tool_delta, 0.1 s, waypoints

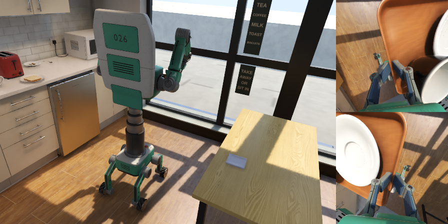R 116 679 2004, -32 94 15, 85 35 -38, 5. L -153 678 2126, 31 94 -14, 86 -34 -39, 5. Base. Camera 924, 3 47 88, 100 -6 0

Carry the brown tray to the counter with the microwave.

R501499500499500500495 L500501499500500499495 B557535606
